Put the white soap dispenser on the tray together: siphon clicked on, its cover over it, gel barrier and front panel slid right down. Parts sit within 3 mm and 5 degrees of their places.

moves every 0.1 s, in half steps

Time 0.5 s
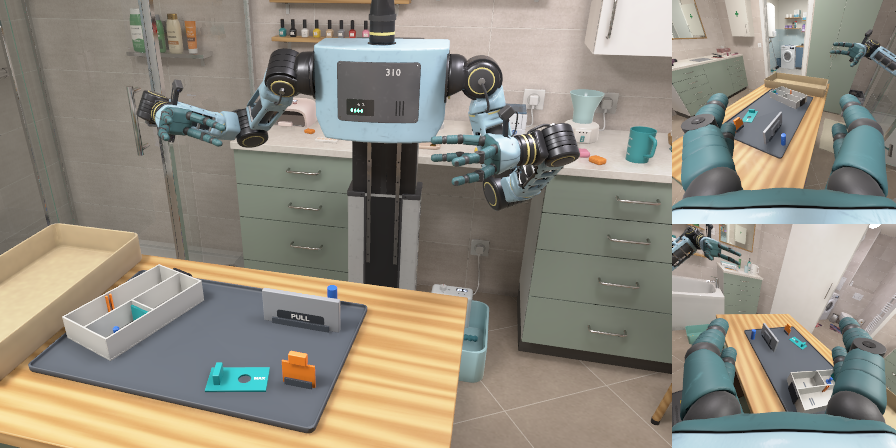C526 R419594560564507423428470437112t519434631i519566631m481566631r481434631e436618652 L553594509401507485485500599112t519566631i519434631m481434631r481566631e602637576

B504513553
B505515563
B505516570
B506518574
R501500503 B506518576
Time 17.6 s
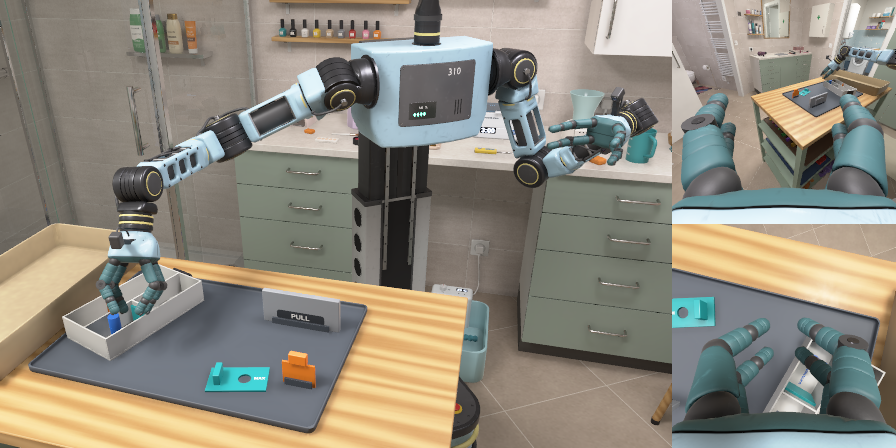C526 R409645462497585448400499504028t519478631i519522631m481521631r481480631e436599563 L623594530422507437437500578112t519566631i519434631m481434631r481566631e632637615

R638502434498496499500i500499500
R637510435498494499500
R632516439
R611524449
R587528460
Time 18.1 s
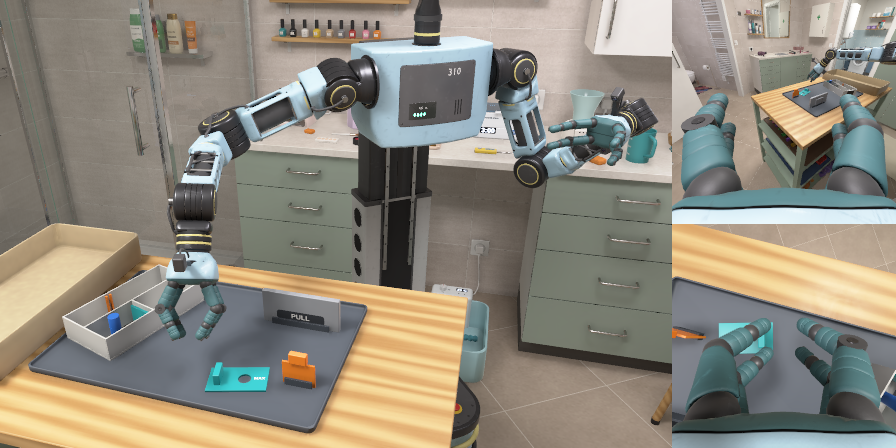C526 R438649448498585447400499502026t519479631i519521631m481521631r481479631e437594553 L623594530422507437437500578112t519566631i519434631m481434631r481566631e632637615

R555530475499498497500
R531526487
R512518496e507506490
hold
hold
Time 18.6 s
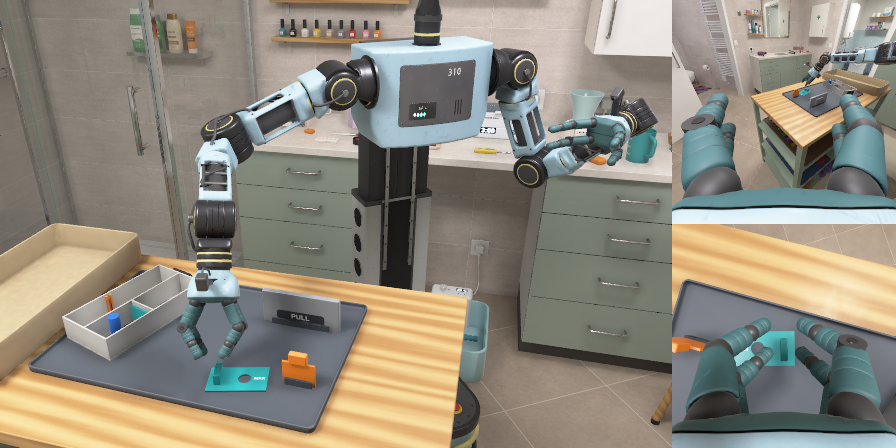C526 R445654444500585447400500501026t519479631i519521631m481521631r481479631e439595549 L623594530422507437437500578112t519566631i519434631m481434631r481566631e632637615

hold
hold
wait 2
R502510504
R502522504
R502538504
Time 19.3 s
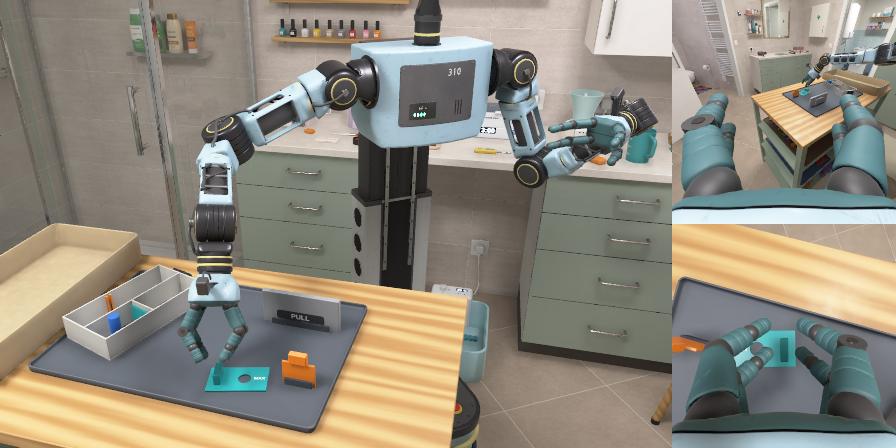C526 R445657444500585447400500501026t519479631i519521631m481521631r481479631e440596548 L623594530422507437437500578112t519566631i519434631m481434631r481566631e632637615

R501544503499498502500
R501540503
R501532503
R501518503500500500500
hold
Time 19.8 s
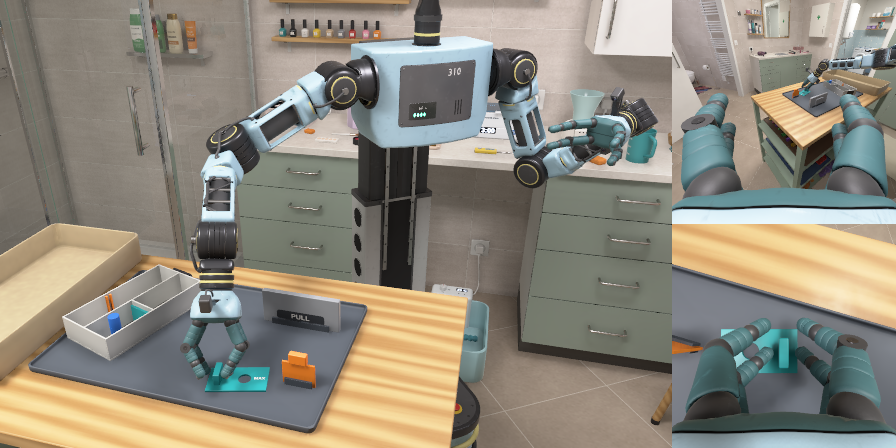C526 R445664444500585447400500500026t519479631i519521631m481521631r481479631e442601548 L623594530422507437437500578112t519566631i519434631m481434631r481566631e632637615

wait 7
R501496503
hold
hold
hold
Rm500484498r500516498
hold
hold
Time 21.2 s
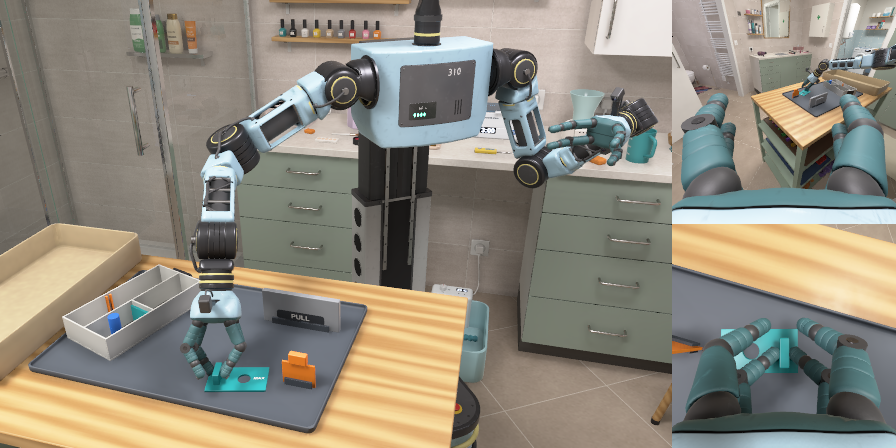C526 R445664444500585447400500500026t519479631i519521631m481512631r481488631e442601548 L623594530422507437437500578112t519566631i519434631m481434631r481566631e632637615

Rm500488498r500511498
Rm500482495r500517495
Rm500482494r500519494
Rm500482493
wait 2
R501486503
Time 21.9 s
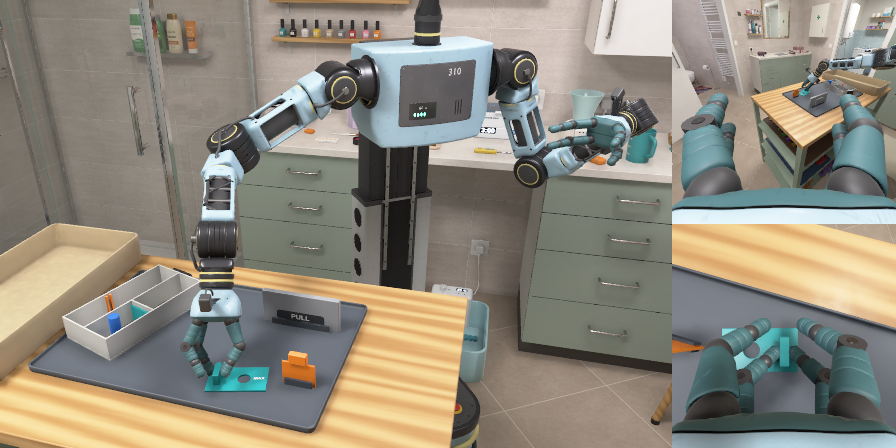C526 R445664444500585447400500500026t519479631i519521631m481512633r481489633e442601548 L623594530422507437437500578112t519566631i519434631m481434631r481566631e632637615

R497468505500504500500
R480440516500518500500
R464424532500536500500
R448424549500558500500
R436436560500574500500
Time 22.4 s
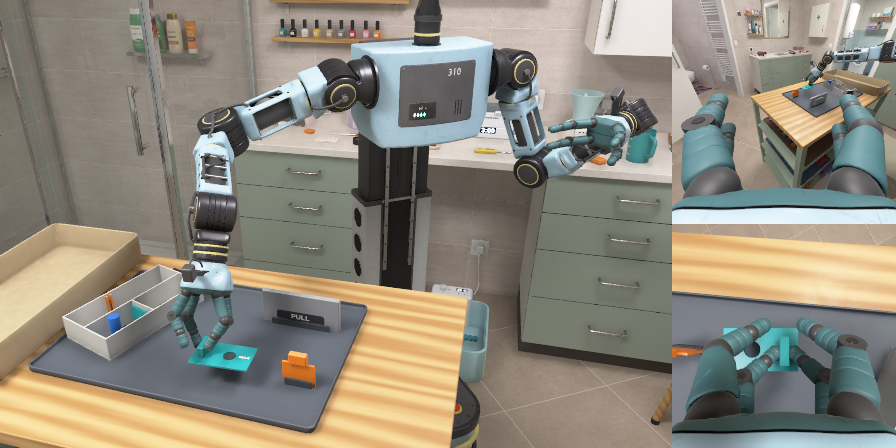C526 R438651450487585449403500524026t519479631i519521631m481512633r481489633e437592552 L623594530422507437437500578112t519566631i519434631m481434631r481566631e632637615

R424452567499586502500
R419464571499590502500
R421474572499594502500
R423480572500596500500
R425484570501598503500e513526492
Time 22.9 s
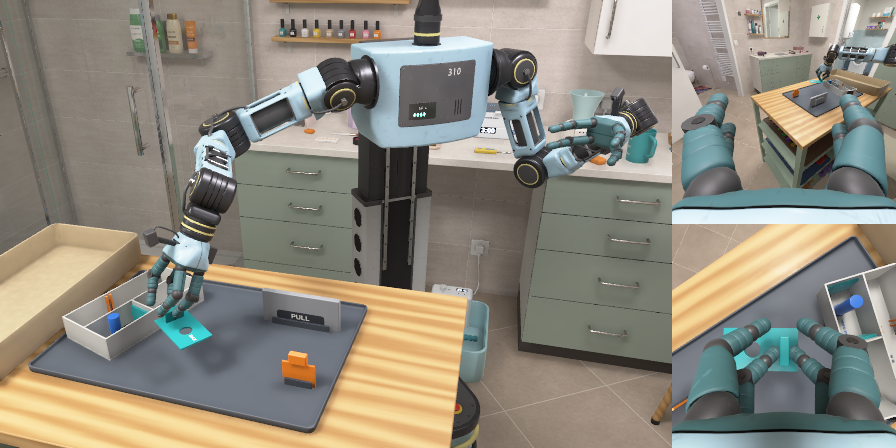C526 R420644465458585468440501580025t519479631i519521631m481512633r481489633e436596559 L623594530422507437437500578112t519566631i519434631m481434631r481566631e632637615

R425488570502600501500e527546482
R428492568501602503500e541564467
R431496564500602500500e559572451
R435502558502600501500e577572431
R441506552502596501500e588558412
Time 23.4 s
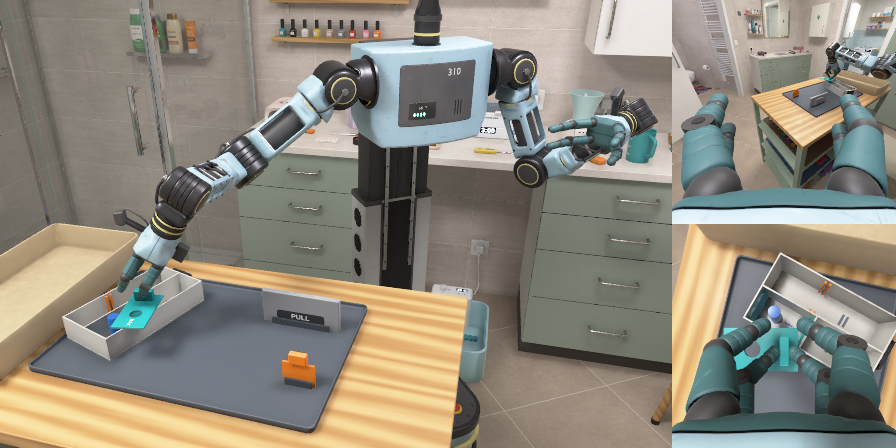C526 R403643479448585506512501599025t519479631i519521631m481512633r481489633e445609552 L623594530422507437437500578112t519566631i519434631m481434631r481566631e632637615

R452510543502584501500e585534408
R463510533502570501500e576508411
R476510525503550502500e558494428
R487510516503532502500e542490448
Re524492471
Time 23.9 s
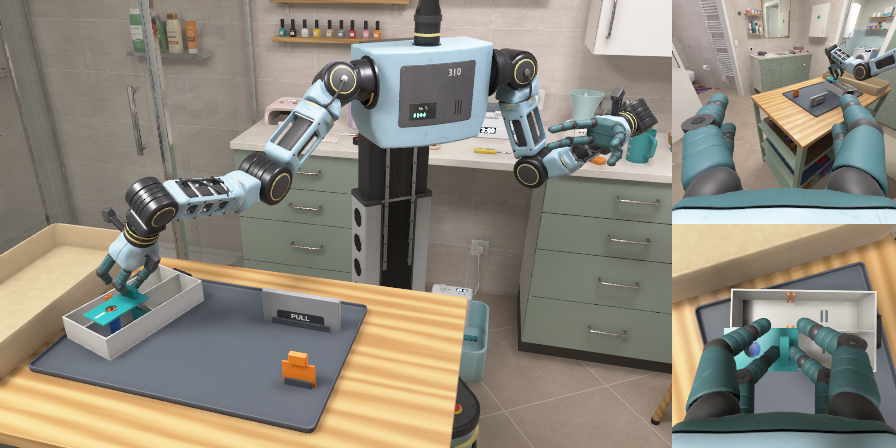C526 R395645486455585528553500585025t519479631i519521631m481512633r481489633e460612535 L623594530422507437437500578112t519566631i519434631m481434631r481566631e632637615

R501502503502506501500
R503500502
hold
hold
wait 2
R504502501497498501500
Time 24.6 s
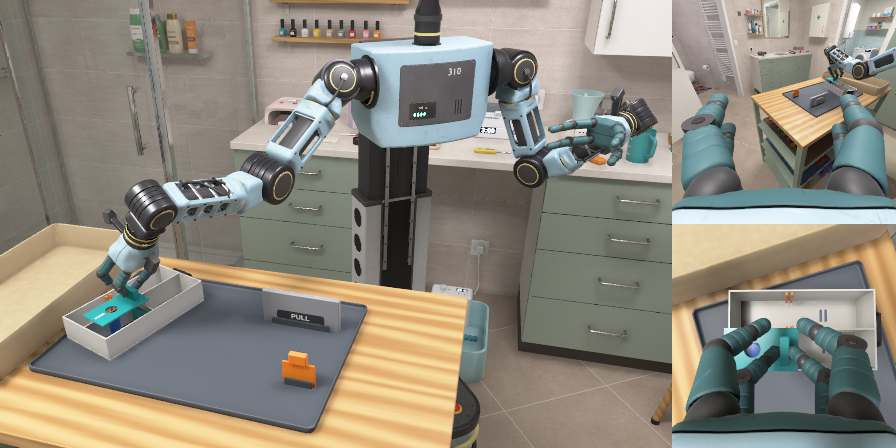C526 R396646486455584529554500584025t519479631i519521631m481512633r481489633e461611533 L623594530422507437437500578112t519566631i519434631m481434631r481566631e632637615

R506506502493498503500e514518504
R506510502
R505512503e517514497
R502512504e514506493
R501514503e514504493
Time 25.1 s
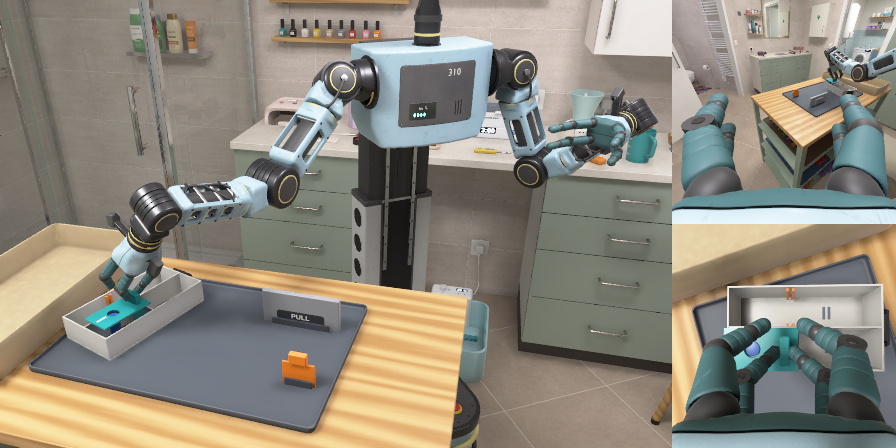C526 R396648486454585526554503584025t519479631i519521631m481512633r481489633e464614533 L623594530422507437437500578112t519566631i519434631m481434631r481566631e632637615

R499512502e512500493
R500512500e510500492
R502514501e510500492
R502516501500498500500e512502493
R503516502e512502493
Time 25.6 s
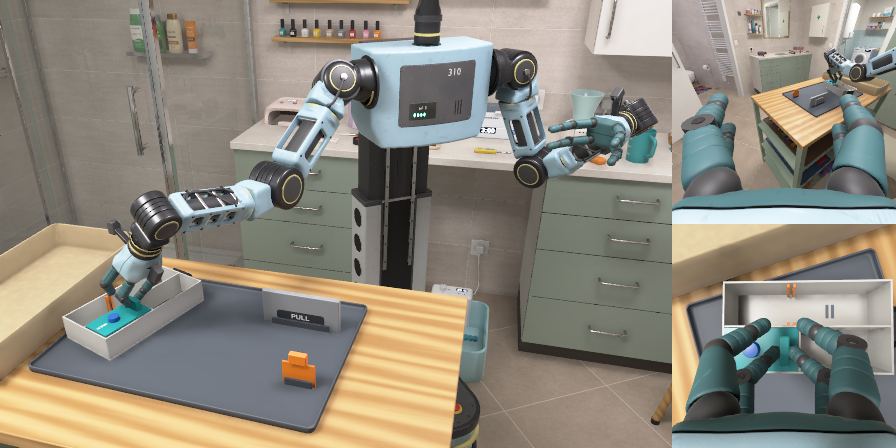C526 R396652485454585527554503584025t519479631i519521631m481512633r481489633e466615532 L623594530422507437437500578112t519566631i519434631m481434631r481566631e632637615

R502516501e512502493
hold
hold
hold
R501500503
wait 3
Rm500491497r500509497
R501496503m500501500r500501500
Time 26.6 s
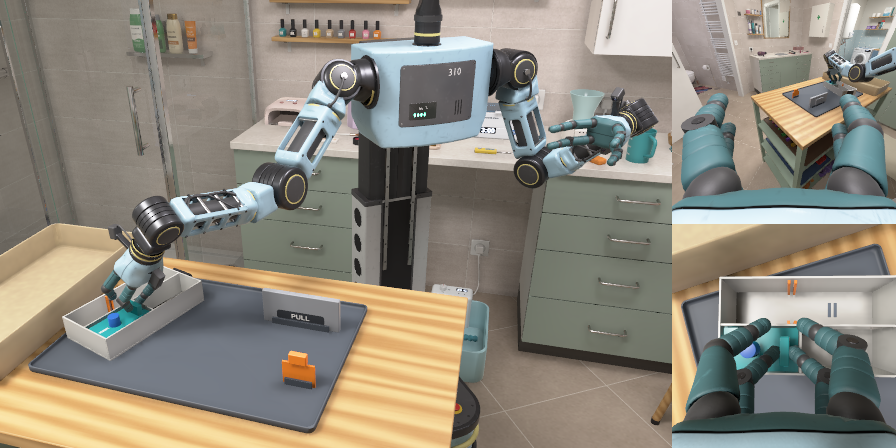C526 R396654485454585526553503585025t519479631i519521631m481512633r481489633e468615531 L623594530422507437437500578112t519566631i519434631m481434631r481566631e632637615

R501484503t500498500i500502500m500502500r500498500e504496493
R503470502500498500500t500495500i500505500m500504499r500496499
R512460496500486500500t500495500i500505500m500510498r500489498
R526458491500470500500t500499500i500501500m500511498r500487498
R546464478500446500500t500502500m500508499r500491499
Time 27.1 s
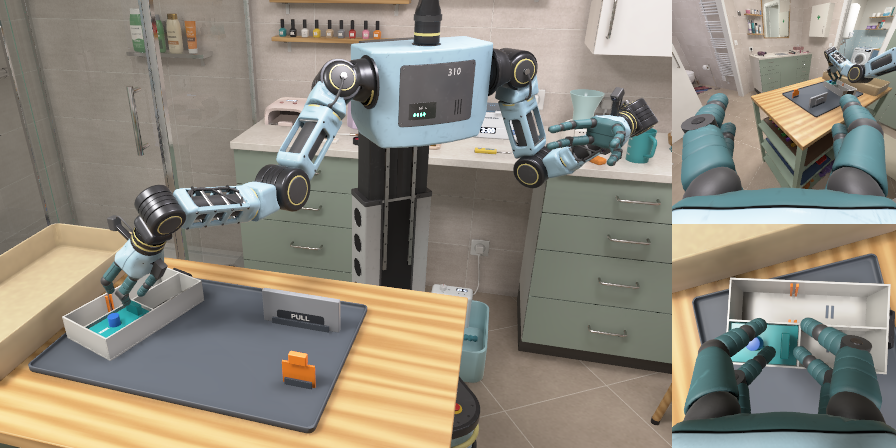C526 R398648484452585523546503589034t519475631i519525631m481521632r481480632e470616531 L623594530422507437437500578112t519566631i519434631m481434631r481566631e632637615

R563472467502424501500i500498500m500503499r500496499
R577480460502408501500r500500499
R581484458502402501500m500499500e531554554
R585488456500400500500r500501500e521546555
R585490456500400500500e512536551
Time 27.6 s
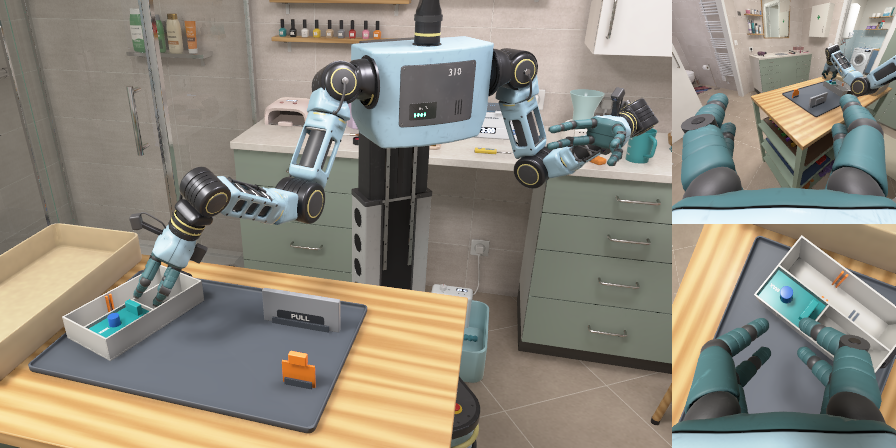C526 R414643475447584489482502598030t519477631i519523631m481523631r481477631e477628541 L623594530422507437437500578112t519566631i519434631m481434631r481566631e632637615

R587492457500398500500e505528547
R587494457500400500500e499520540
R588494458500400500500e492512533
R589494456498400499500
R588496458498398499500
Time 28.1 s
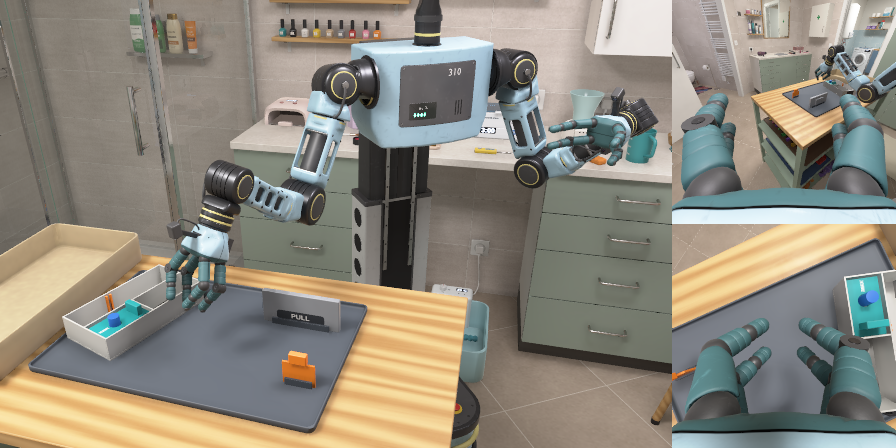C526 R434642464469584456419501559030t519477631i519523631m481523631r481477631e477632550 L623594530422507437437500578112t519566631i519434631m481434631r481566631e632637615

R588498458498398499500
R589498461497400501500
R590498462498400499500
R590498462498400499500
R589498463498398499500
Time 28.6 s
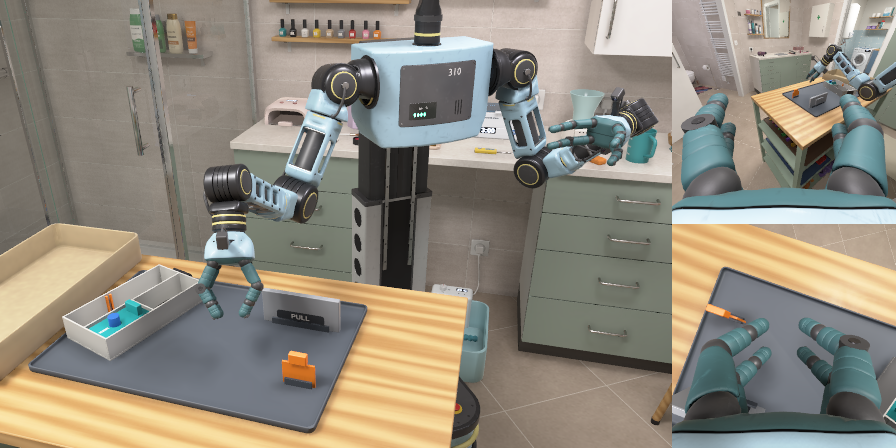C526 R454642454508584446401500486030t519477631i519523631m481523631r481477631e472630549 L623594530422507437437500578112t519566631i519434631m481434631r481566631e632637615

R589500463498398499500
R588500465498398499500
R587500467498400499500
R582500471498406499500
R572502476498418499500
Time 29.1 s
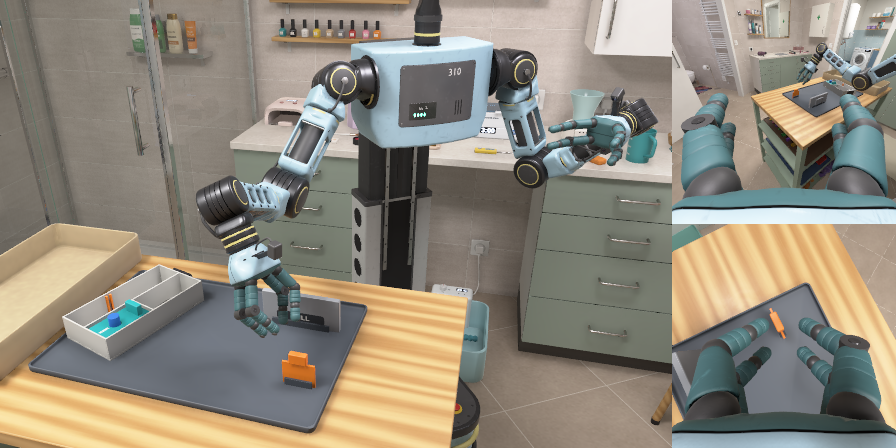C526 R475643447542584466438499421030t519477631i519523631m481523631r481477631e469620536 L623594530422507437437500578112t519566631i519434631m481434631r481566631e632637615

R558502481498432499500
R541502486500450500500
R527502492500466500500
R514502497
hold
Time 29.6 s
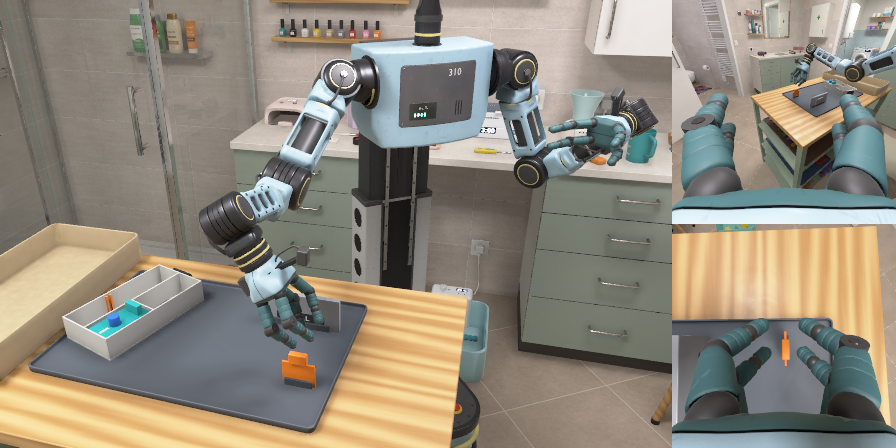C526 R484644444552584484471499404030t519477631i519523631m481523631r481477631e471611526 L623594530422507437437500578112t519566631i519434631m481434631r481566631e632637615

hold
R501498503500500500500
hold
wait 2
R499512502
R499526502
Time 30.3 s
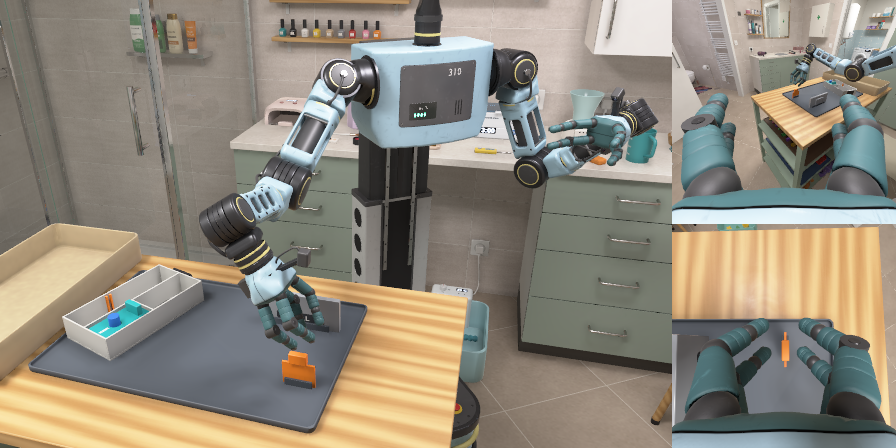C526 R484645444552584484472500404030t519477631i519523631m481523631r481477631e471611526 L623594530422507437437500578112t519566631i519434631m481434631r481566631e632637615

R500540500501500498500
R500546500
R500544500
R500534500
R502520501
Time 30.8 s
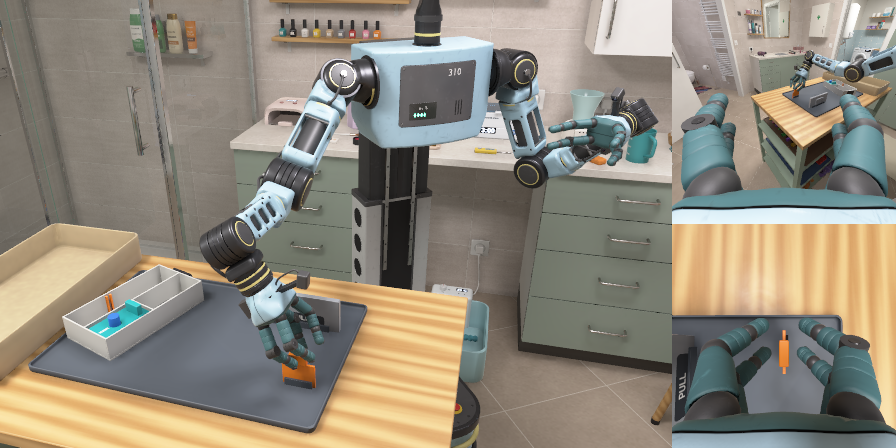C526 R484654443553584485472501404030t519477631i519523631m481523631r481477631e472612526 L623594530422507437437500578112t519566631i519434631m481434631r481566631e632637615

hold
hold
hold
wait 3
Rm500483499r500517499
Rm500482498r500518498
